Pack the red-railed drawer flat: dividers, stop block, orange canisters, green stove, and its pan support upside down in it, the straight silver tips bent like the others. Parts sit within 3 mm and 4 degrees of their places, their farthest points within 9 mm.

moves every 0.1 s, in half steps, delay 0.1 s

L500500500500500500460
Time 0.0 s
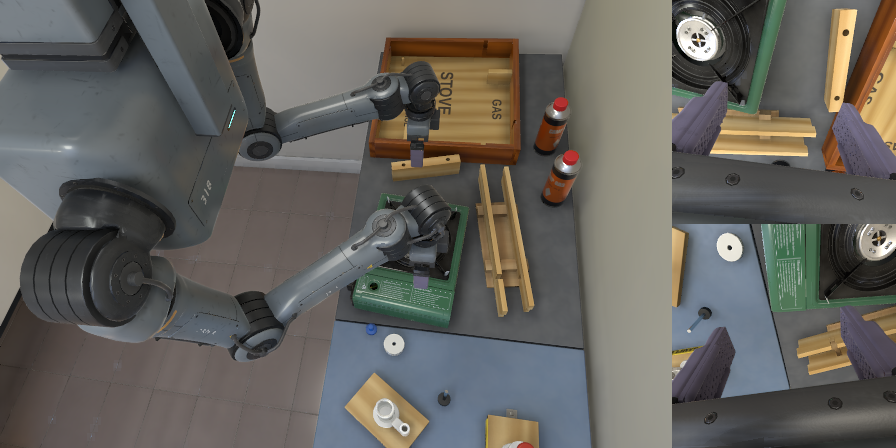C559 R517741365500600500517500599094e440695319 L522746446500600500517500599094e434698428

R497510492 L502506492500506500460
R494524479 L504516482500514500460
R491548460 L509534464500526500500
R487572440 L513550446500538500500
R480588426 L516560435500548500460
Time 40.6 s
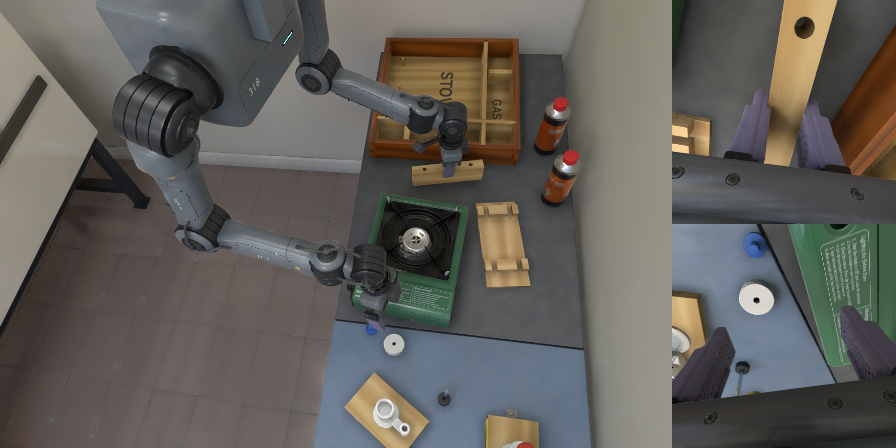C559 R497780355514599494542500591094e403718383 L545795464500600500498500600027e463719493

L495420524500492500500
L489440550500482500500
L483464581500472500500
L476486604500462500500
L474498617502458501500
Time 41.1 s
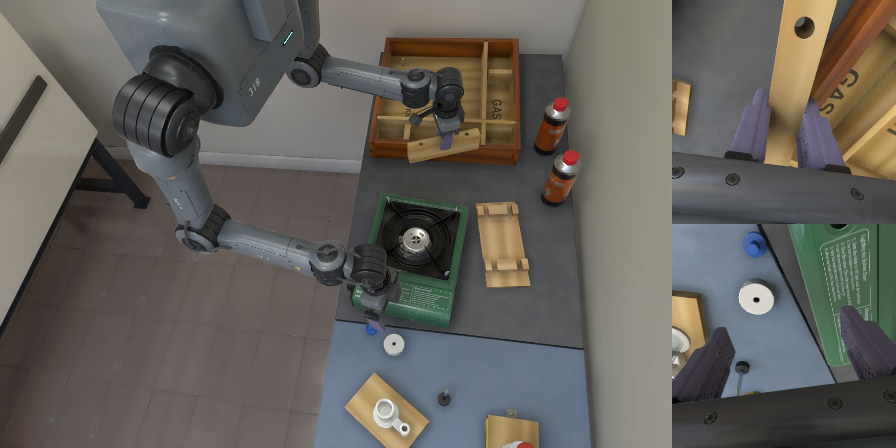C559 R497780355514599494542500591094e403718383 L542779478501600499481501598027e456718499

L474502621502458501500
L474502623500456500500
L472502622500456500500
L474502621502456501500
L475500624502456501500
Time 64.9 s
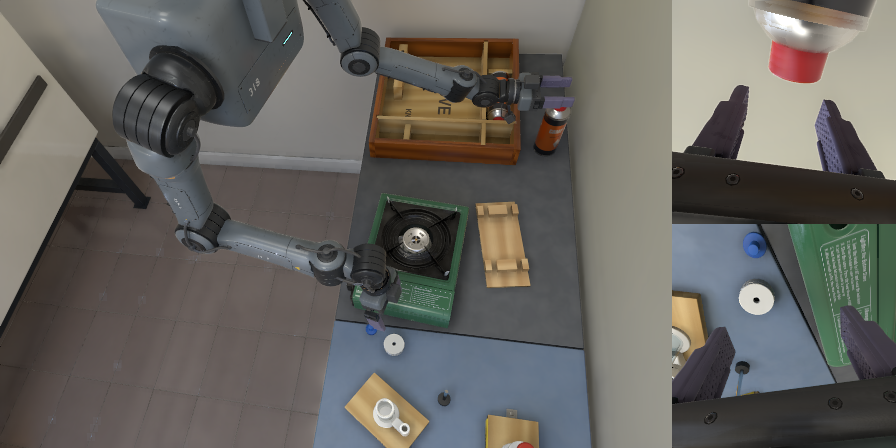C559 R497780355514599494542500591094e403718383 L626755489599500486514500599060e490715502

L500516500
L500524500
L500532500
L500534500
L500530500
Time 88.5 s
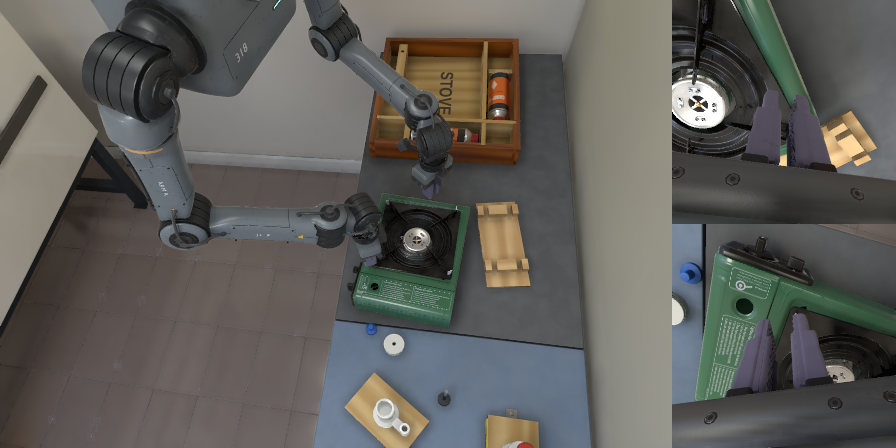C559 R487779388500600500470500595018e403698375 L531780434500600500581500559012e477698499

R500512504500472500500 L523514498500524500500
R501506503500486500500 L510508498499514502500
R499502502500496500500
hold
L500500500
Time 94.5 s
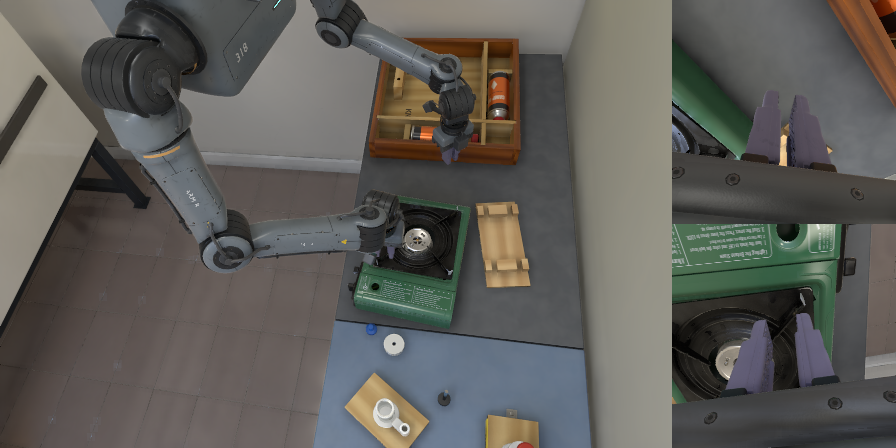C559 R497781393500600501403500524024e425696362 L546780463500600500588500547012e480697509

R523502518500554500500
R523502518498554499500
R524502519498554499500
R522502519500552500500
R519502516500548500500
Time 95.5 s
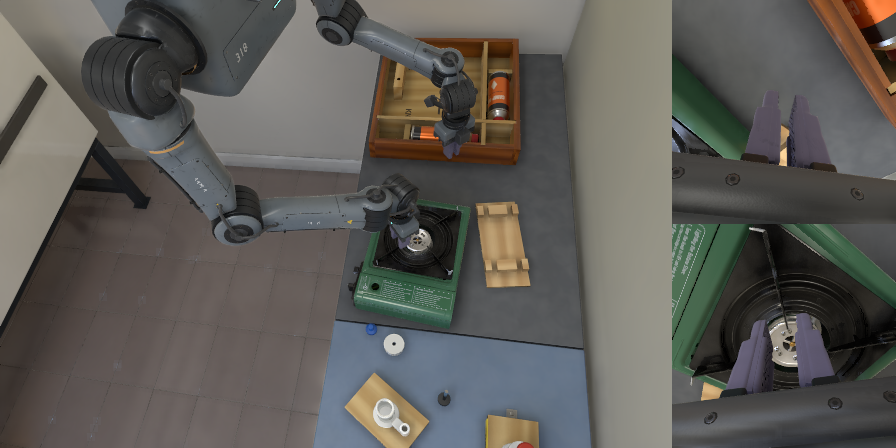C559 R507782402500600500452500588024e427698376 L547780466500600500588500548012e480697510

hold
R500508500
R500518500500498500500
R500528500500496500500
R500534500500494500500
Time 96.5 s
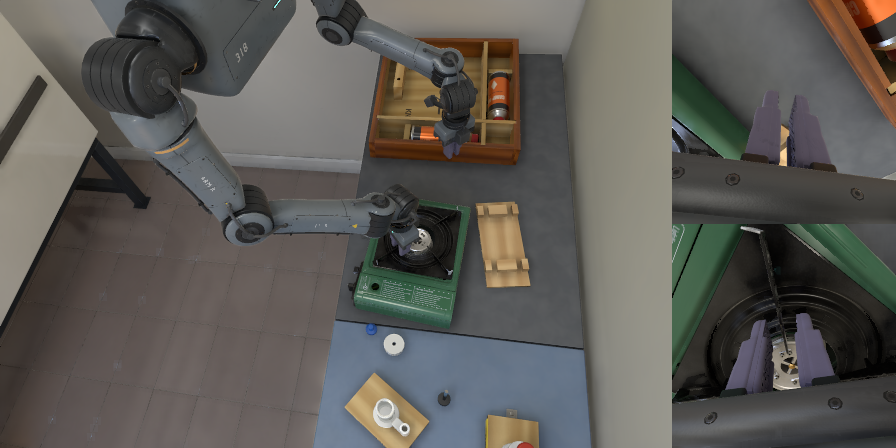C559 R507793402500600500449500586024e433697375 L547780466500600500588500548012e480697510

hold
hold
R500500500500500500476
hold
hold
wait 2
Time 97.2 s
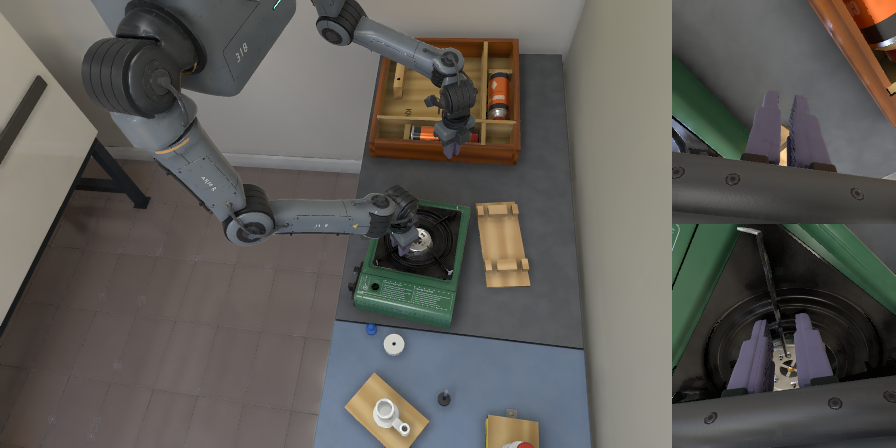C559 R507793402500600500449500586015e433697376 L547780466500600500588500548012e480697510

hold
hold
hold
R500488500 L496502494500492500540
R500474500 L492504485500482500540
R502450496501498498500 L486508473500468500540
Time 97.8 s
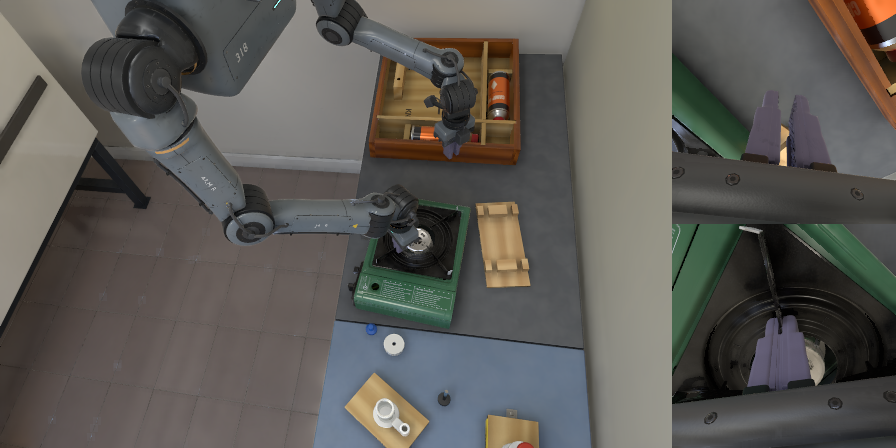C559 R507793402500600500449500586002e432697375 L547780465500600500586500551012e479697510

R499432488502496496500 L484510468500456500540
R492426465503488488500 L481510462500450500540
R486430442507480481500 L479512456500448500540
R480442413511472472500 L477512456500448500540
R477452396510466465500 L478512458501448498540
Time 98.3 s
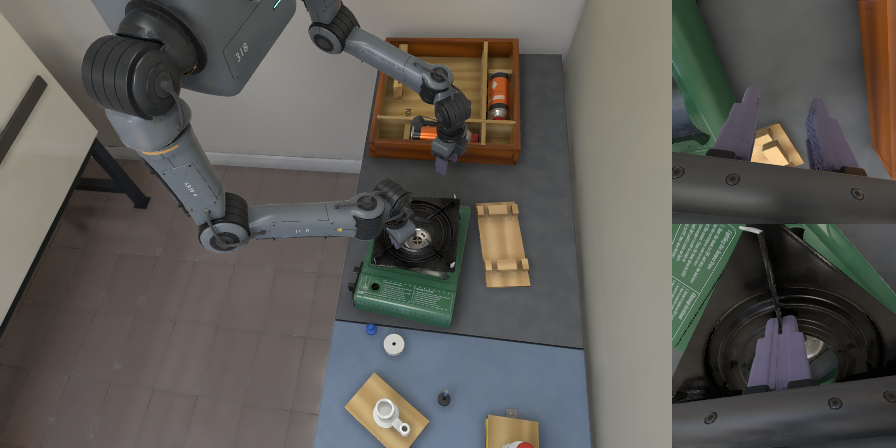C559 R505775395507600503442502581002e419698372 L542782456499600500559501581050e475698504

R473456387508464461500e412476426 L480512459501448498529
R474456385507462459500e416464421 L483510463500452500500
R476456386505464458500 L489506472500464500500
R476454386503466457500 L492506480500478500500
R474454385501466456500 L496504494500490500500
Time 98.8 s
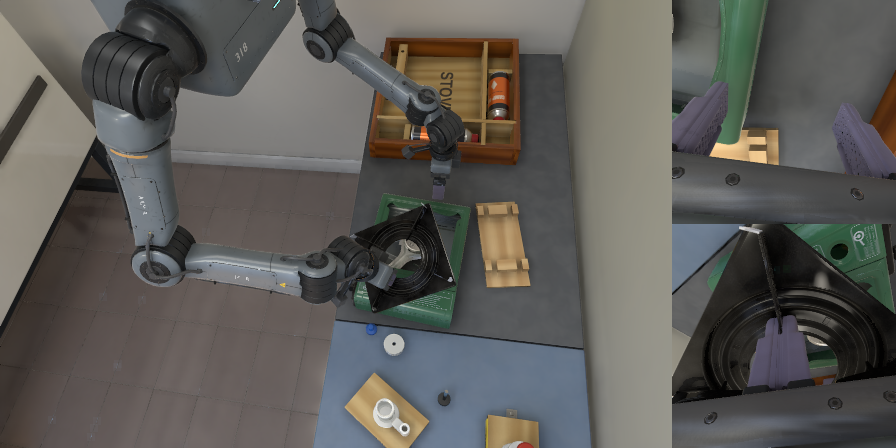C559 R499763364539590519421522557002e395690352 L537785446500600500518500598093e472699499

R474454385498468454500 L499500497
R474452385496472454500e453450455
R473450387494474453500
R475452392492476452500
R476456399492480456500
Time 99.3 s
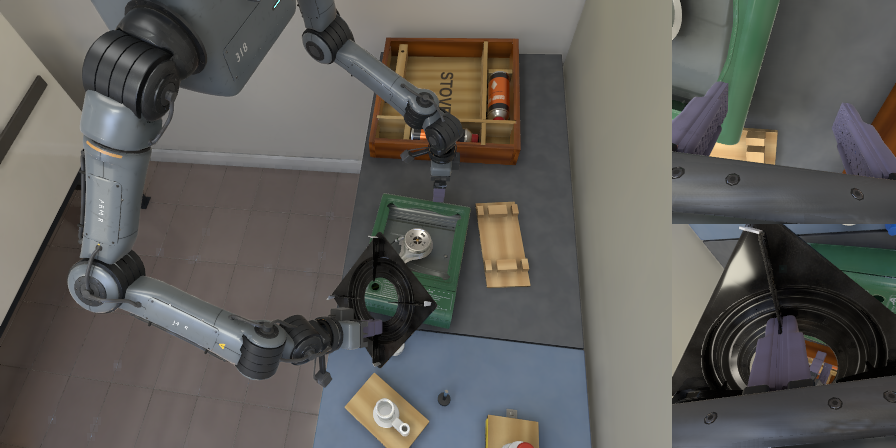C559 R491750332565568533424557531002e381675336 L536786445500600500513500599093e471699498

R481466424494486466500
R489478450495492478500
R497490479498496490500
R500496496
hold
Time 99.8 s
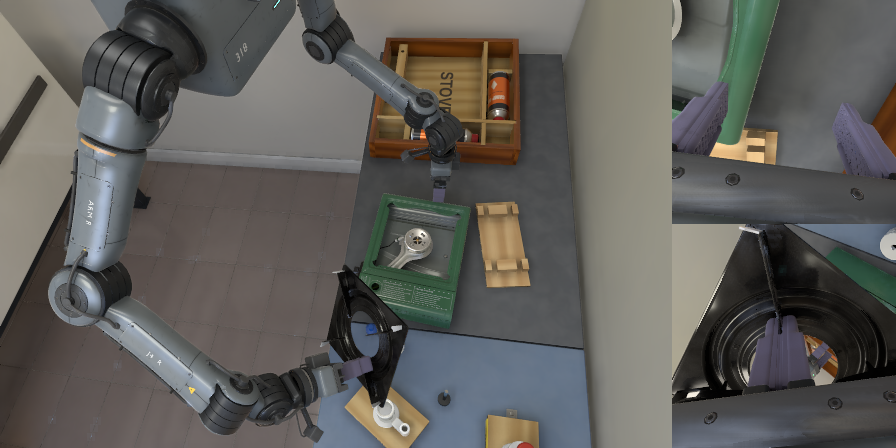C559 R486742314577551539440578519002e382669328 L536786445500600500513500599093e471699498

hold
R500500500503500499500 B500500499
B499501492
R500498500 B496503480
B493505465
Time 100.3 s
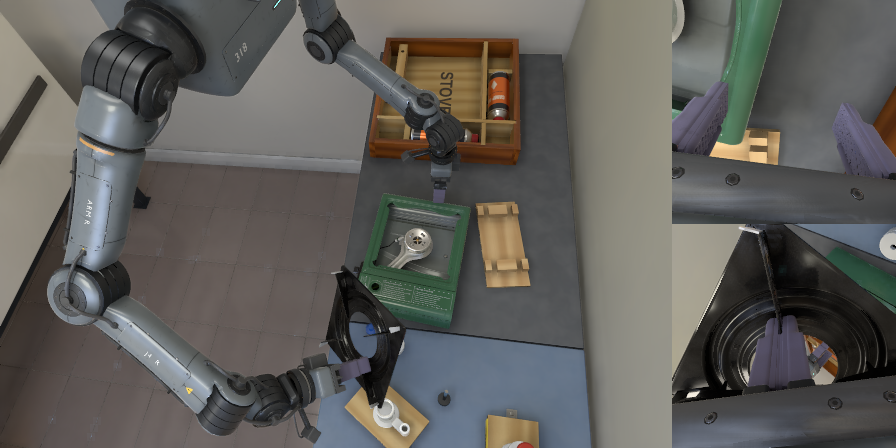C559 R484742313578550538440578520002e381669329 L537785443500600500515500599093e472699498

B491507452
B490508442
B489509434
B488510430
B488510429
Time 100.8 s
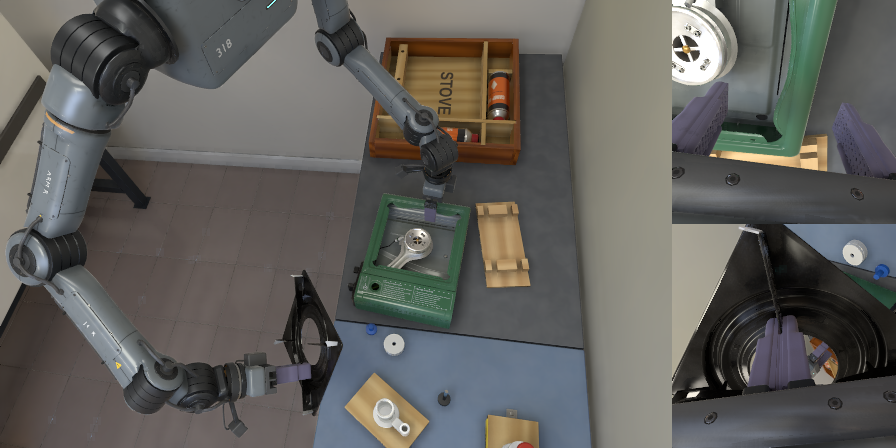C559 R453742312584550520446578532002e357669346 L531786427500600500535500594093e479699495

B488510431
B489509436
B490508445
B492506456
B495504468
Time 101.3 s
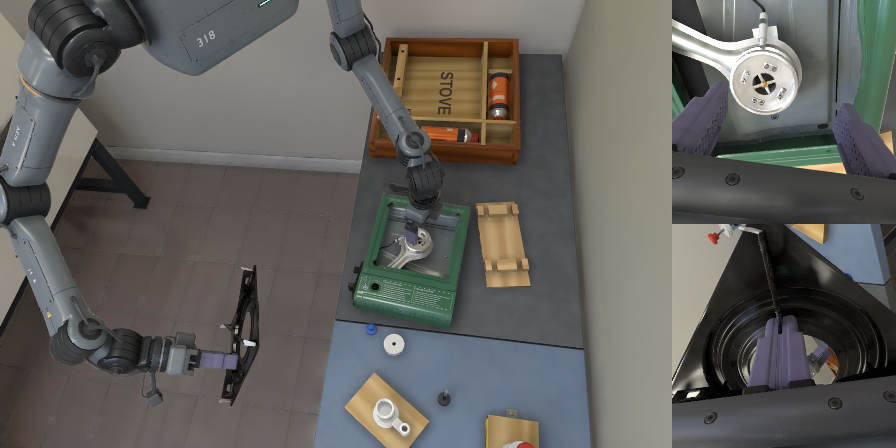C559 R417742318586550500455578544002e332669376 L521786412500600500557500582093e487699489

B498502482
hold
hold
hold
hold
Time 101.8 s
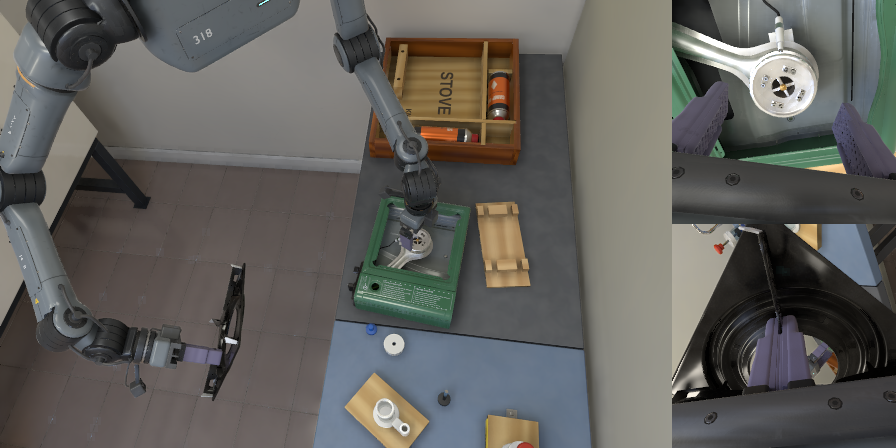C559 R411742320586550496457578546002e327669384 L519786408500600500561500580093e489699487

hold
L500508500
L500520500
L501534498
L501542498
L501542498
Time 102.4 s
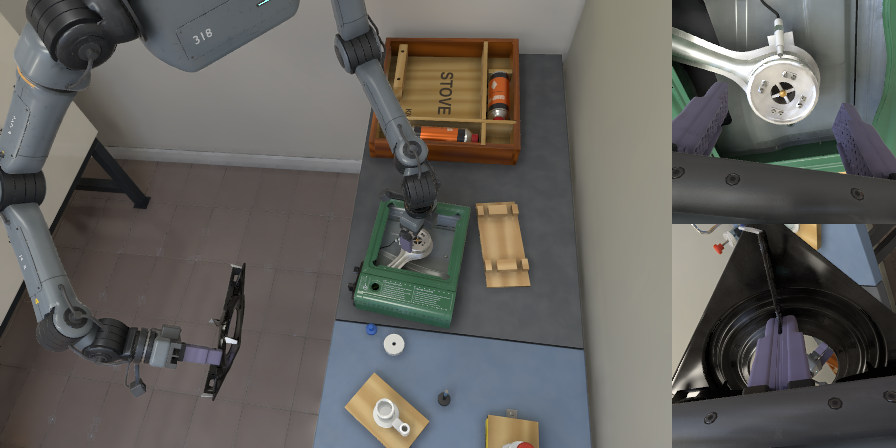C559 R411742320586550496457578546002e327669384 L519790408500600500561500580093e490699486

L500538500
L501528498
L499516497
L499506497
L500502500
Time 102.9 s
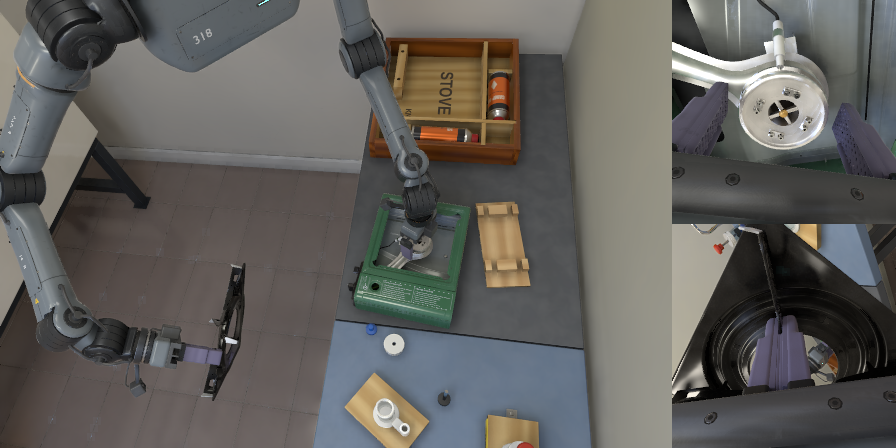C559 R411742320586550496457578546002e327669384 L519799408500600500561500580093e492698481

hold
L500500500500502500460
L500500500500502500460
L500500500500500500460
hold
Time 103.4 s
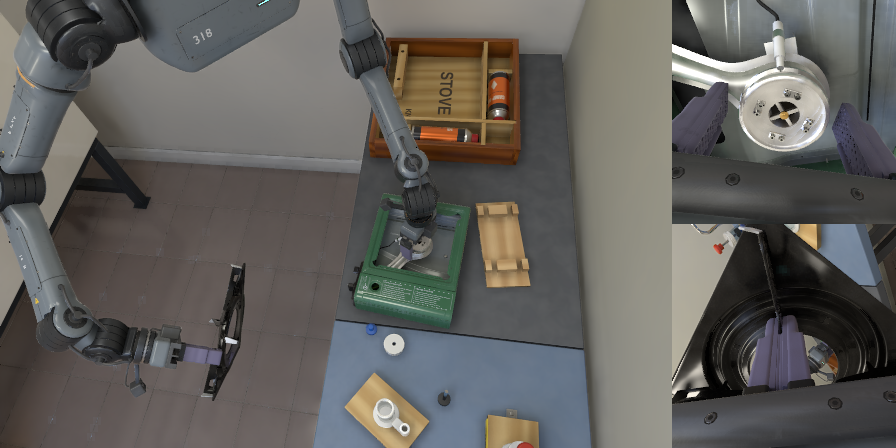C559 R411742320586550496457578546002e327669384 L519799408500600500561500579093e492698481

L500500500500500500460
L500500500500500500460
L500500500500500500490
L500500500500500500490
L500500500500500500490
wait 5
L501488498
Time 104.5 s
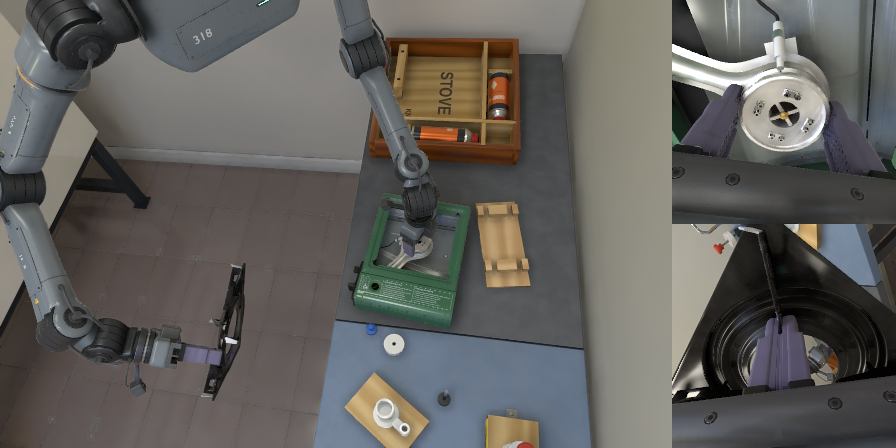C559 R411742320586550496457578546002e327669384 L519799408500600500561500579071e492698481

L501474498
L501448494498500499500
L502424492
L502400496
L504394502
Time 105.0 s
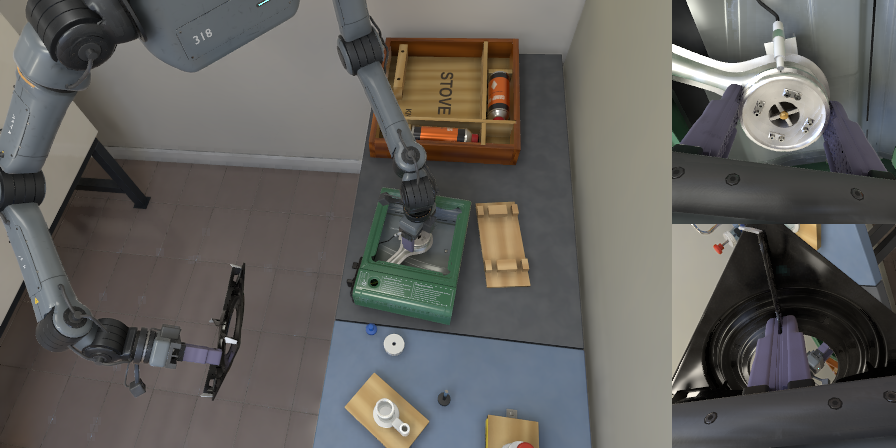C559 R411742320586550496457578546002e327669384 L519790408501600502561498579071e491699485

L507406517
L511428541
L518456573497498501500
L523478598497496501500
L527492613
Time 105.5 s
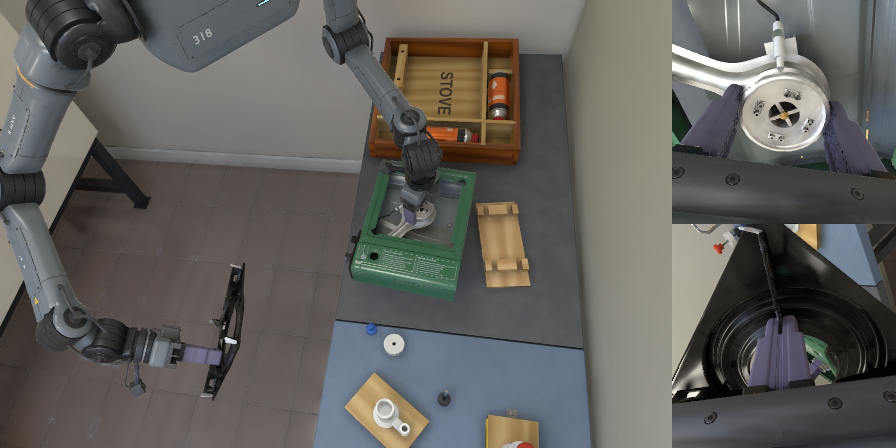C559 R411742320586550496457578546002e327669384 L521769418501600501561499579071e481698497

L528496616499496502500
L528496616
L528496616497496501500
L527496618497496501500
L527496618499496502500e445490484
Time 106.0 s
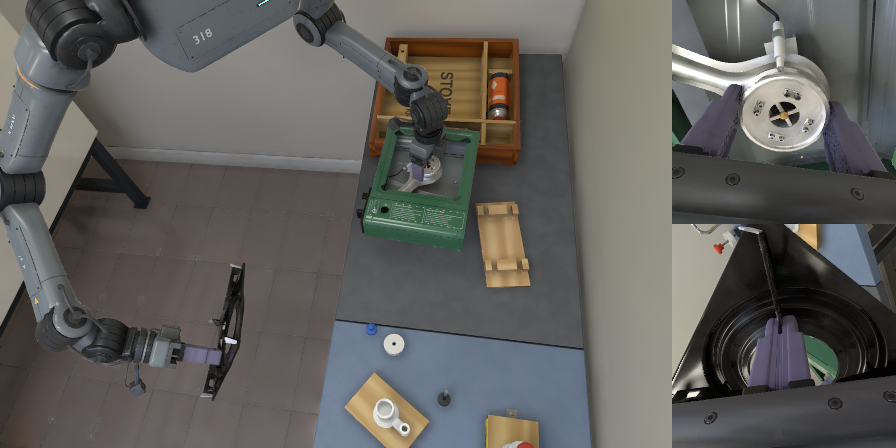C559 R411742320586550496457578546002e327669384 L529769451501600500559499580071e464694509

L528496616499496502500e461496470
L529496619499494502500e475502464
L525498617e496508467
L525498617499496502500e510512469
L530498617e522516468
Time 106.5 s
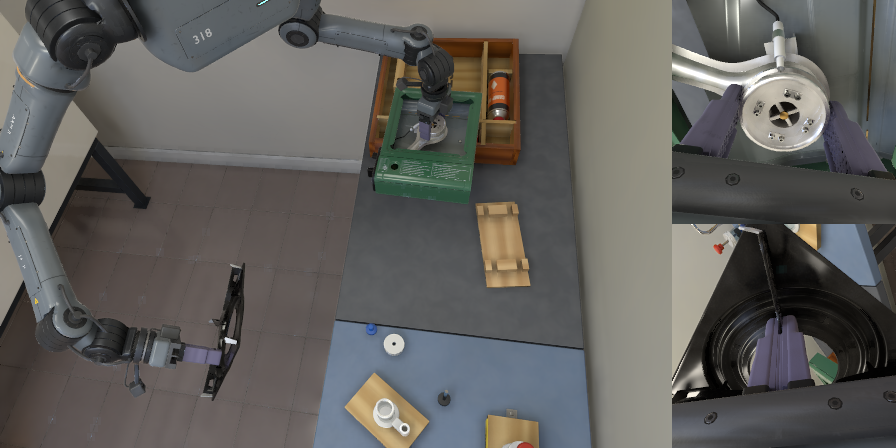C559 R411742320586550496457578546002e327669384 L536769484501600501557499582071e457692506

L528498616497494501500e534516476
L528496616e546514491
L529496619499496502500e553514501
L530498617499496502500e559508520
L529498619e560500541
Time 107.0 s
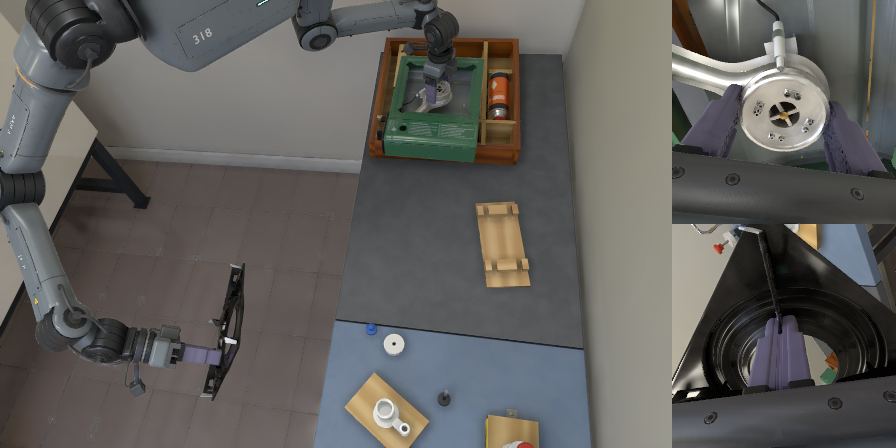C559 R411742320586550496457578546002e327669384 L543770518501600501556499583071e466695506

L531496620499496502500e560492554
L531494620499496502500e559486562
L527494613e557480566
L525494603497496501500e554476562
L521494579e545478549
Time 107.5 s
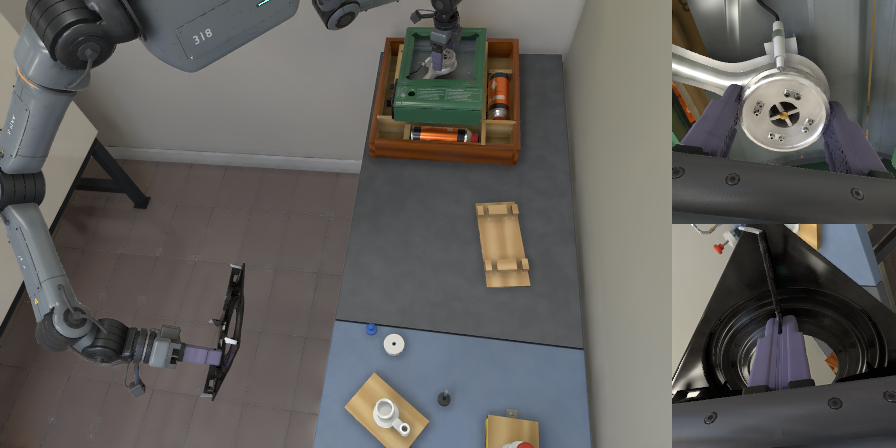C559 R411742320586550496457578546002e327669384 L551770550501600501553499585071e479691522

L515492552e533482532
L507492523e522490515
L501494507e513496504
hold
hold
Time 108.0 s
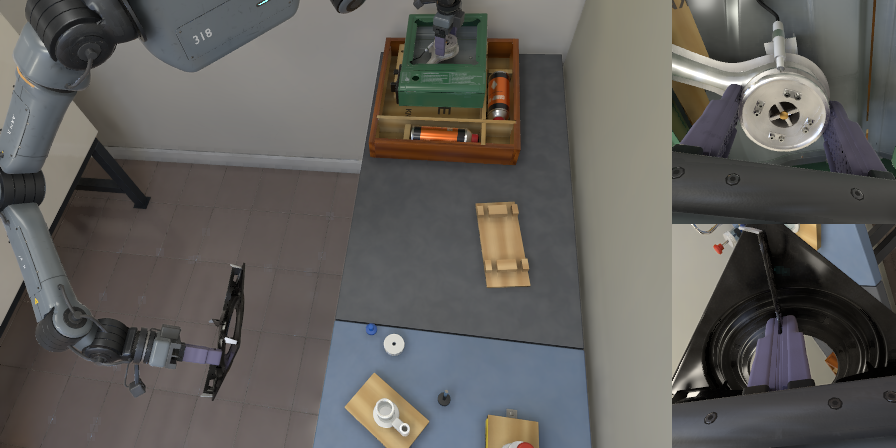C559 R411742320586550496457578546002e327669384 L554770563501600501552498585071e485688529

L502492501496500503500
hold
L503498499496500503500
L501508498
L500520500496500505500
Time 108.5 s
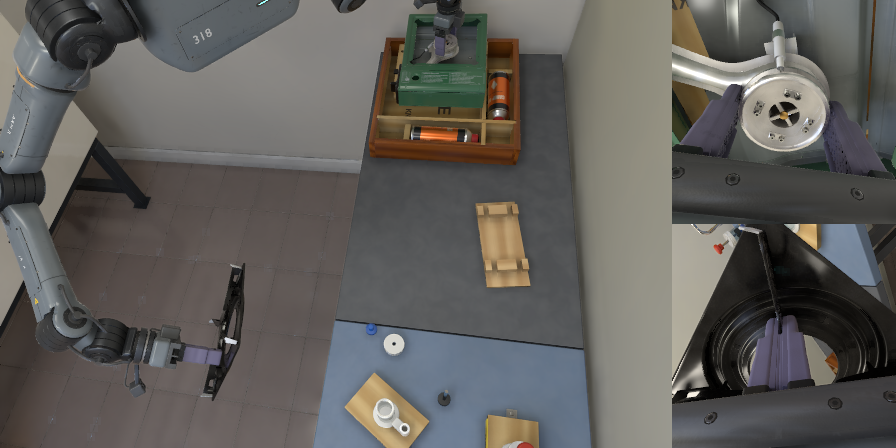C559 R411742320586550496457578546002e327669384 L554771563500600501552499585071e485688529

L500532500
L503536499494500504500
L500534500
L500534500
L501536498
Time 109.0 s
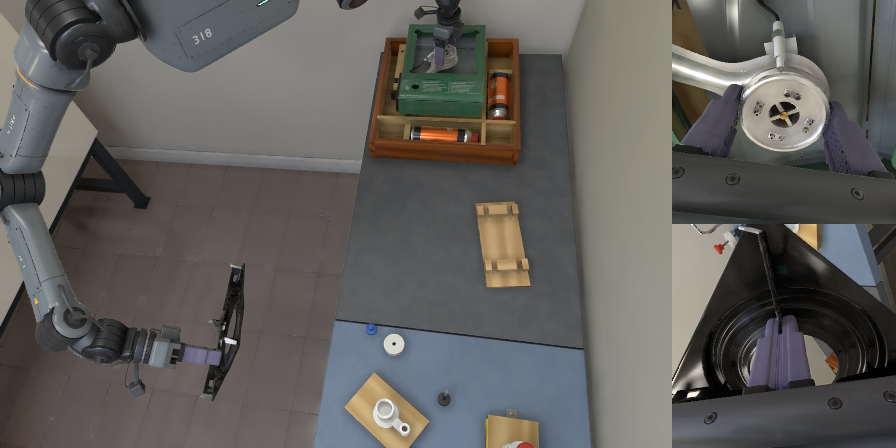C559 R411742320586550496457578546002e327669384 L554781563499600500552501585071e488687531

L501540498
L503542499
L501538498
L499528497
L499516497
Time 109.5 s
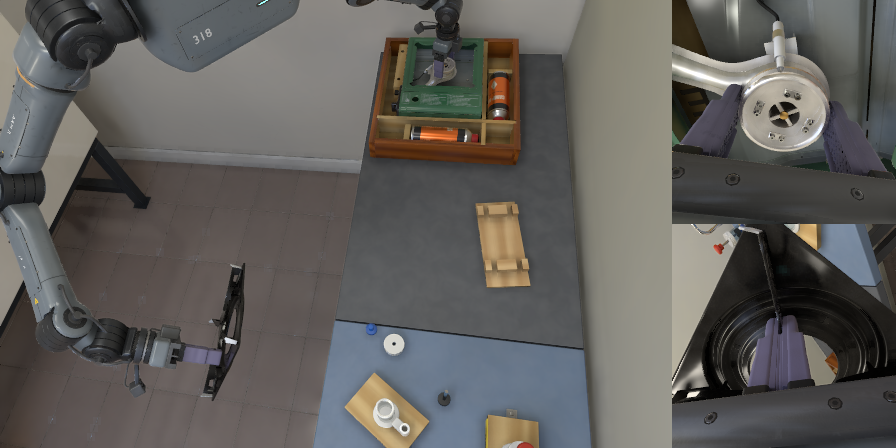C559 R411742320586550496457578546002e327669384 L554794563499600500552500585071e494686531

L500504500
L498500499
hold
hold
L500492500500500500500
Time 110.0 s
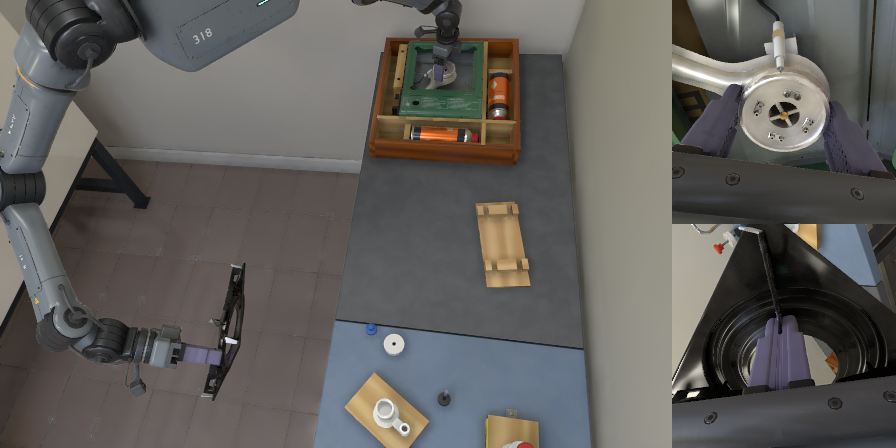C559 R411742320586550496457578546002e327669384 L554797563499600500552501585071e497686530

hold
hold
hold
hold
L502494501497500501500
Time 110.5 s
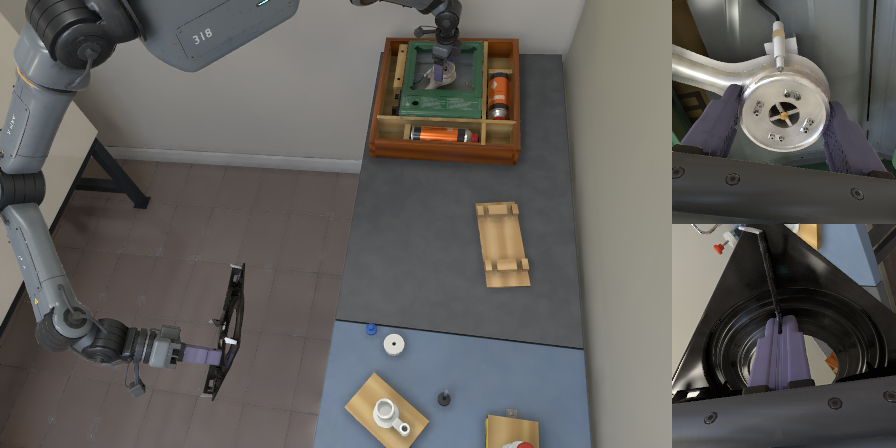C559 R411742320586550496457578546002e327669384 L554797563499600500552500585071e496686530

hold
hold
L502492501
hold
hold
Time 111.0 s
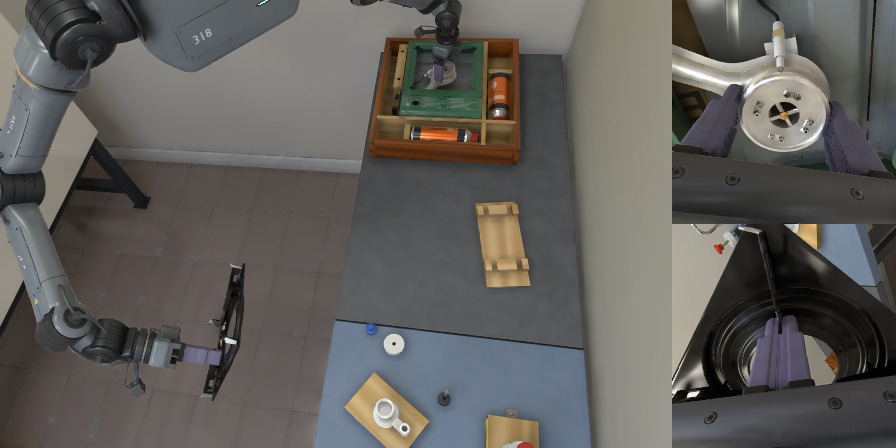C559 R411742320586550496457578546002e327669384 L554797563500600500552500585071e496686530

hold
L500500500500500500517
hold
hold
hold
hold
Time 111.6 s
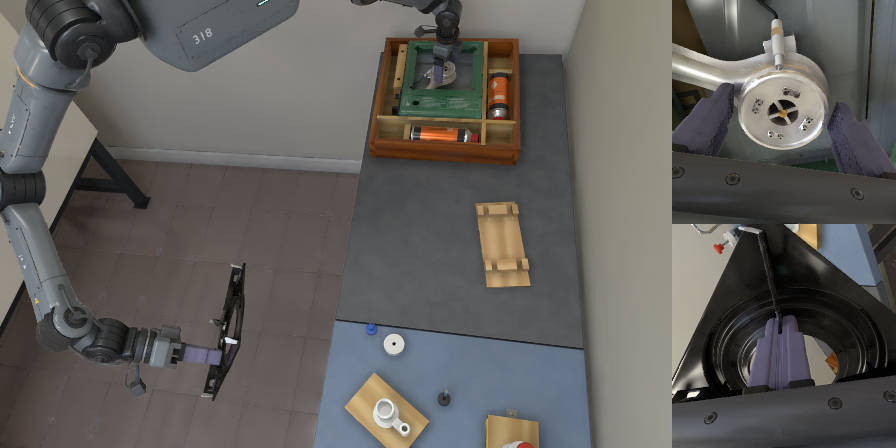C559 R411742320586550496457578546002e327669384 L554797563500600500552500585088e497686531

hold
hold
hold
R514496509496492498500 L499492497496500503500
R531492518490484497500 L497482496
R554486531483474494500 L500458496
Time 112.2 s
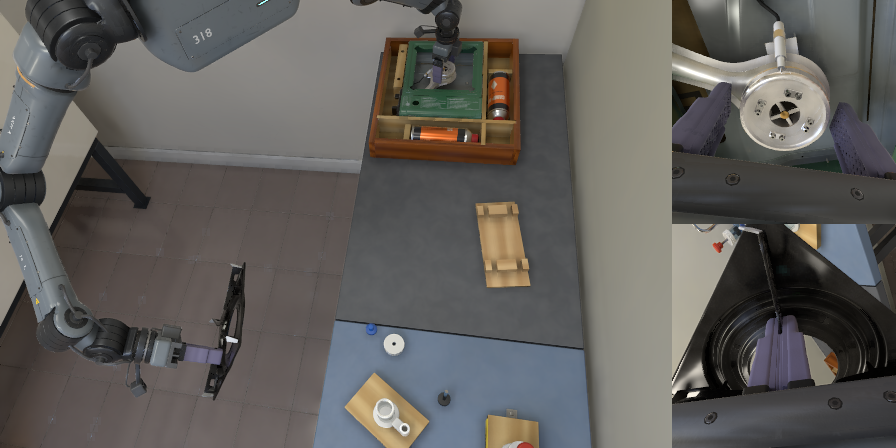C559 R412742321587550497456578544002e327669383 L553796563499600499552501585088e497686531

R570480543478464491500 L496438489498502499500
R581478548474458490500 L496430471497506496500
R581478548475460488500 L495436455498510495500
R550484529485476490500 L495464464498508495500e466500501
R515494510495492496500 L498490486e491480533
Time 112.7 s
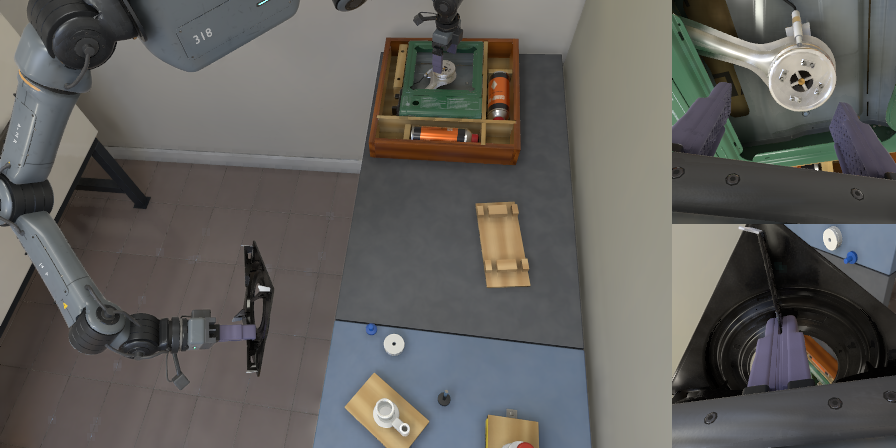C559 R431738332588545516454588510002e333670376 L553781557501600498556501583088e484688529

L500498500e505470549
Le509468549
Le510466547
Le513462546
R521494512495490496500 L496490471499506497464e489472532
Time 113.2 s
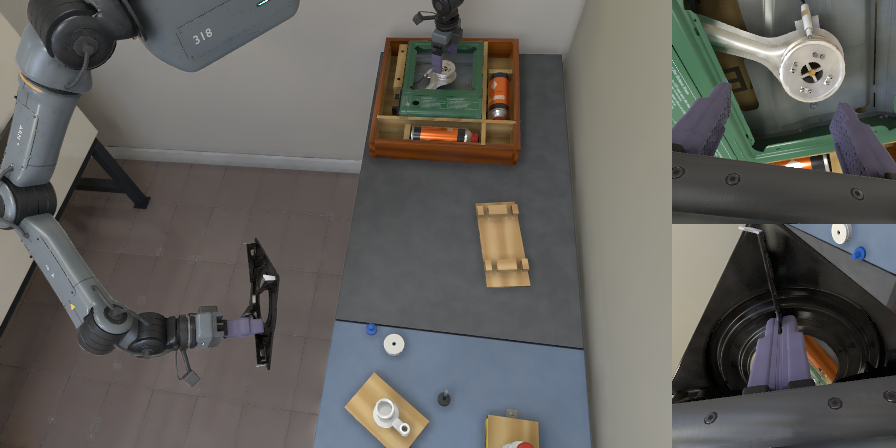C559 R433737333588544518455589506002e334670376 L553779555502600498557501582088e484680540

R557484534482472487500 L490474424496518489500
R582476547473462482500 L485468388494526484500
R587476549472460480500 L483464380497526483500
R589476555472460475500e565518467 L484462381498526481500
R587476554474460472500e570518470 L485464379499528479500
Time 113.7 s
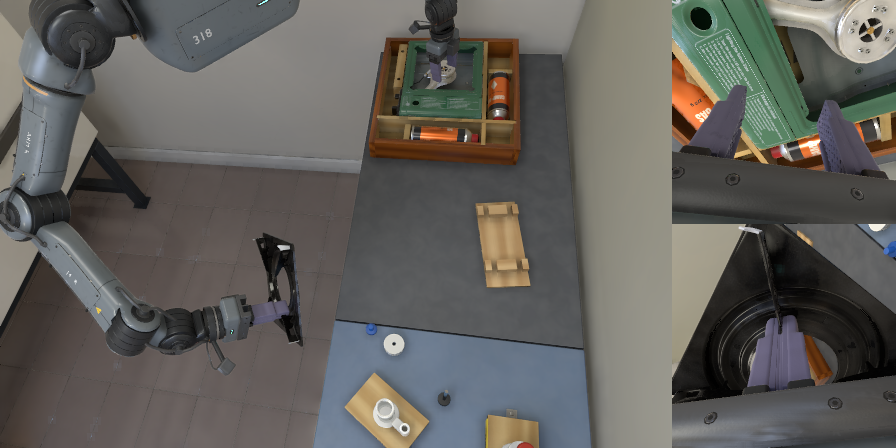C559 R449733343586538533468592479002e343672369 L550773534511599495569496572057e471677542

R587476554475462470500e576514468 L485464379499528479500
R588474552475464470500e580510468 L485462379501526480500
R590474553476464468500e586506469 L484462381500526482500
R589476555476464466500e595502470 L483464380495526487500
R590476553478466463500 L480466381489528495500
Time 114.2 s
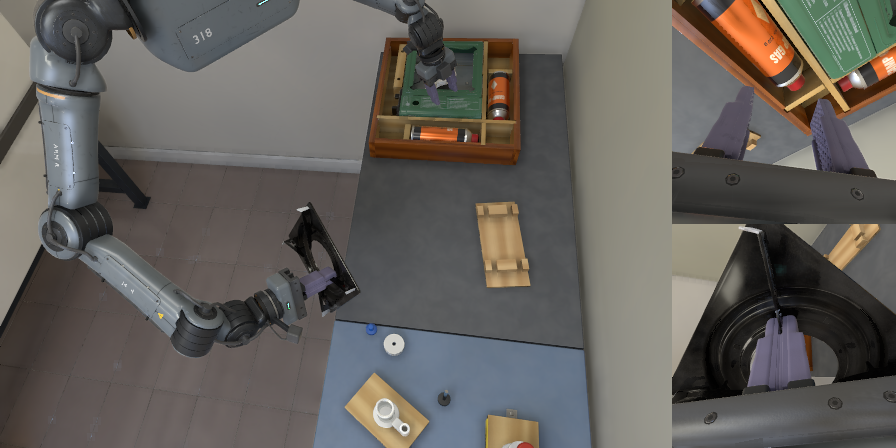C559 R474727358579525556508586450002e364676361 L545762501528596490583481552052e456677537

R590474553481468462500 L475470383479528506500
R590474553482470460500 L472472384468528516500e553522497
R591474555483470458500 L469472385460528523500e575524501
R591476555484472459500 L468470389457528528500e580526492
R586476551486476460500 L466466388456530527500e576524486
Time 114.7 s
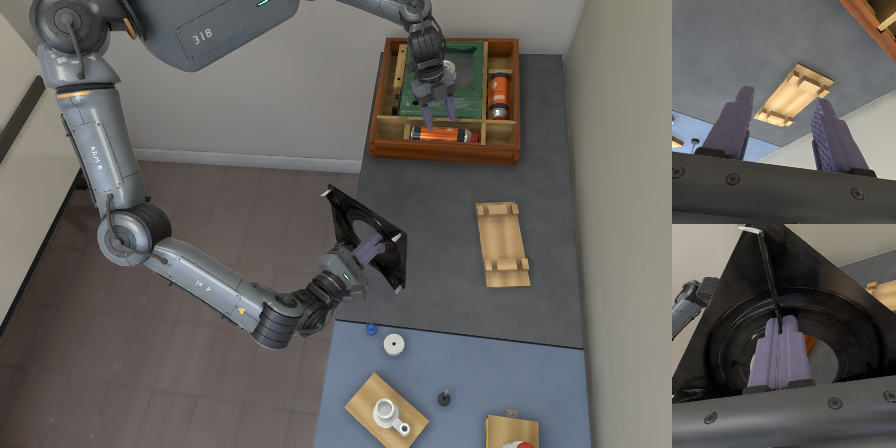C559 R498720373565510575554563444002e397671355 L538753468516591462595496531052e464681535

R569480540491482464500 L465466389455528525500e580516496
R548486530494488475500 L468466393455526525500e584508501
R525492517496492485500 L468468397455526525500e581510488
R511494505 L470466401457524524500e578512478
L470468405459522525500e574514467
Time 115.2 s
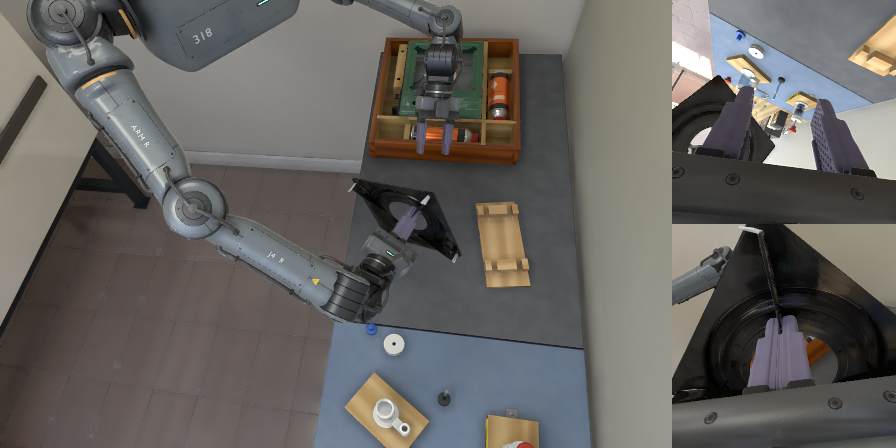C559 R515716383554500584578538450002e424662359 L529744437483567428597525500052e485686532

L472468411461522525500e571512459
L474466412460520523500e570512452
L477464411459518520500e568510447
L475466414461516521500e557514434
L479468419462514519500e544516424
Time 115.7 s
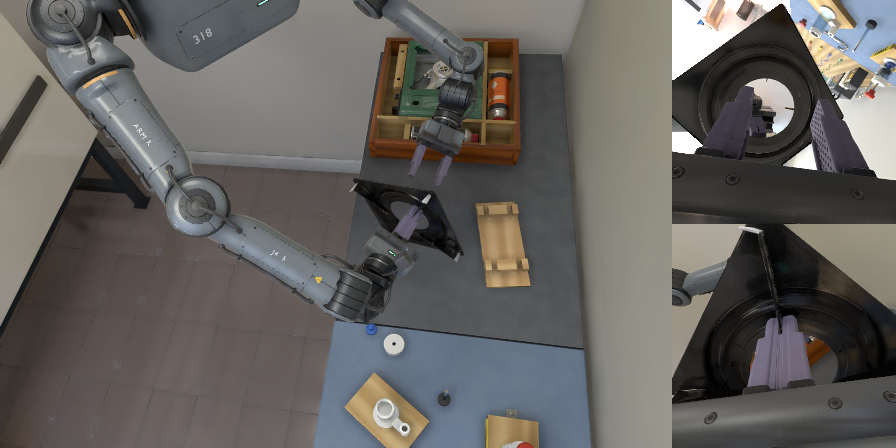C559 R515716383554500584578538450002e425662359 L521735411456529415587539469052e504689520

L481472433468510516500e540508435
L487480454477508511500e534500454
L494490475486504506500
L498496490
hold
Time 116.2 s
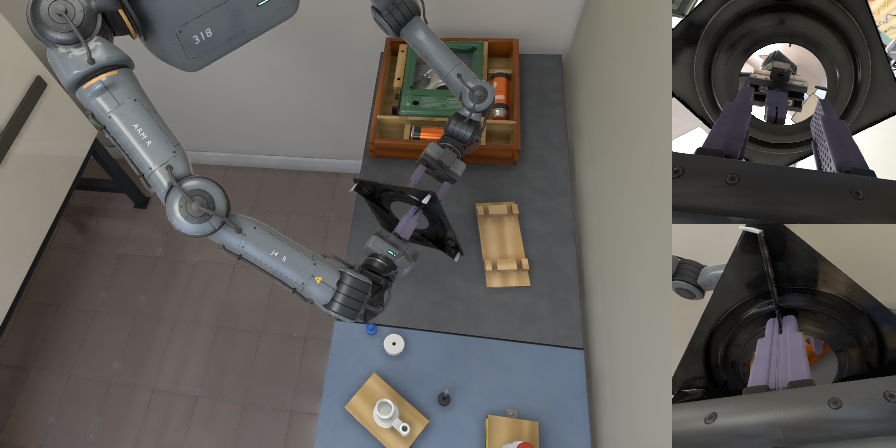C559 R515716383554500584578538450002e425662359 L517728396446500416578538451052e513691505

hold
hold
L496500494
L492500485
L487500476
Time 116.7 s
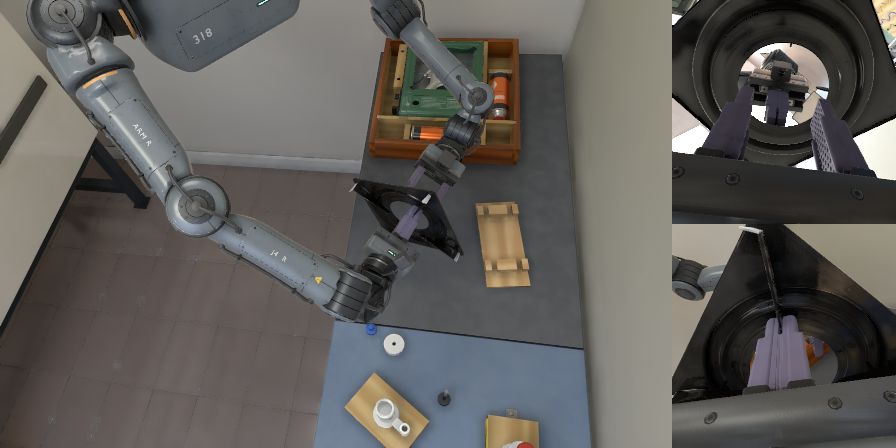C559 R515716383554500584578538450002e425662359 L516728395446500416578538451052e513691505

L485500472
L482500473
L485500477
L489500481
L495500488498500499540
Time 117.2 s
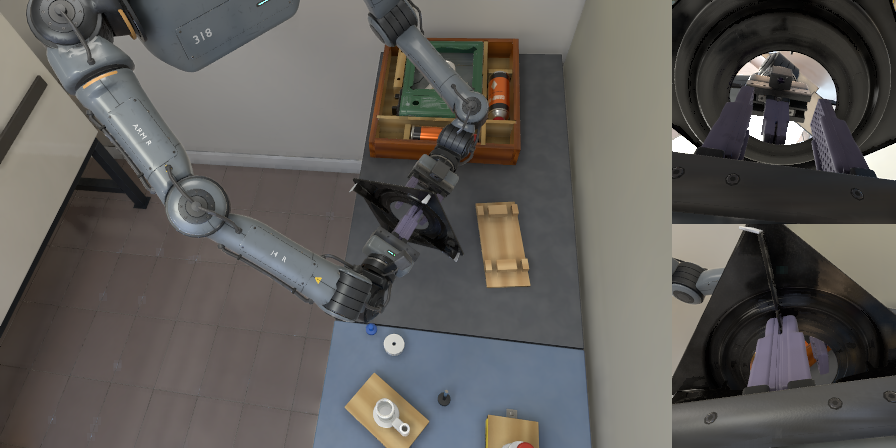C559 R515716383554500584578538450002e425662359 L512728388446500416578538451052e511693501

L497500496498500499540
L498500499500500500540
L500500500502500501540
L500500500500500500538
hold
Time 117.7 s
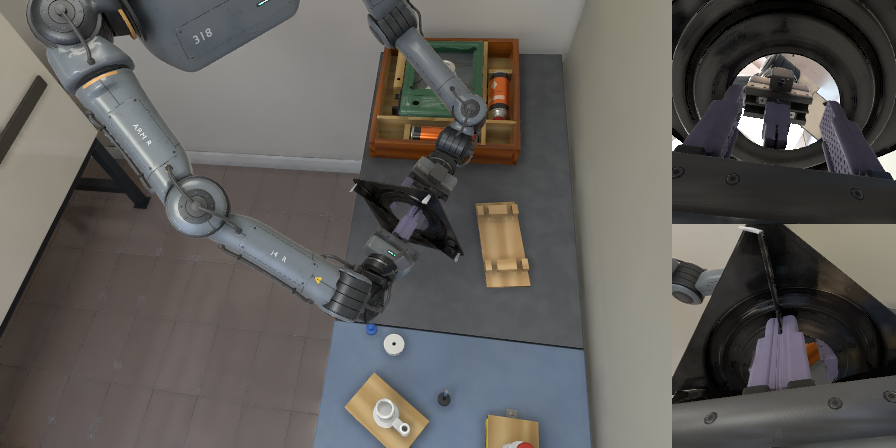C559 R515716383554500584578538450002e425662359 L511728387446500416578538450068e511693500

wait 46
R500498500500500500521
hold
R498498499502500501500
hold
R500502500
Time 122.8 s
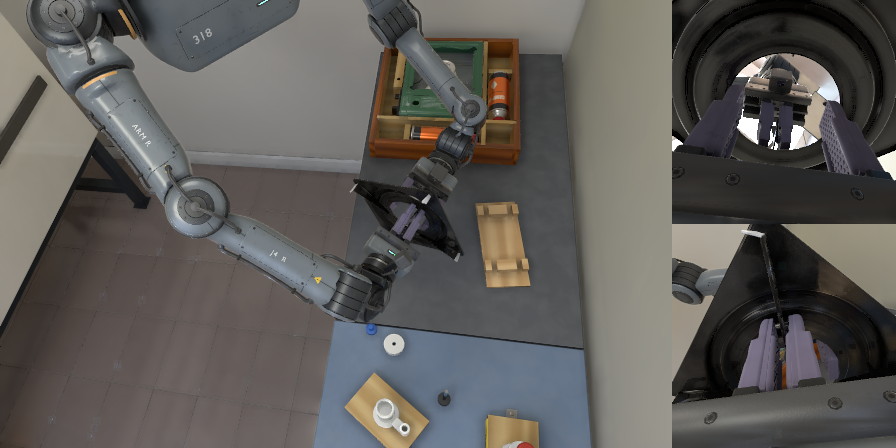C559 R515716383554500584578538450019e424662359 L511729387446500416578538450068e511693500

hold
hold
hold
hold
R495500488 L503498504
R485500475e483496485 L505498509502500501500
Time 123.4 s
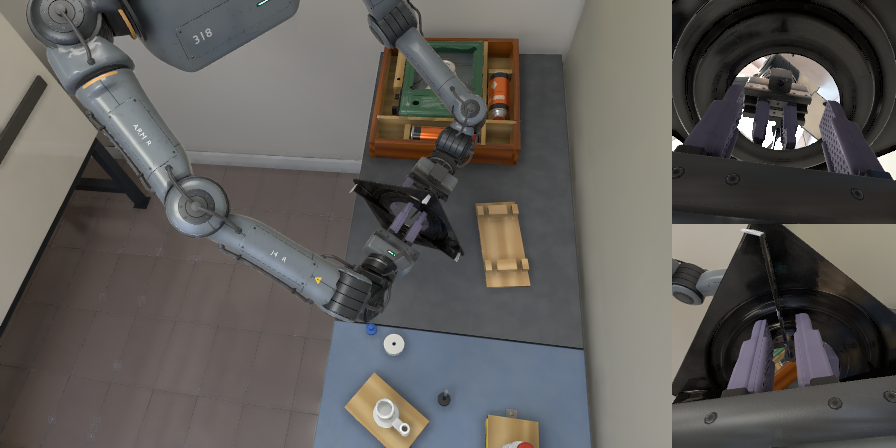C559 R515716383554500584578539451023e425662359 L511729387446500416578538450068e511693500

R475500461e479492479 L510502520505498498500
R469500454e488488483 L514508536512496493500
R475500459e495490488 L521516561523492485500
R483500472e497494492 L524524583533488478500
R489500486e497496496 L527530600540484473500
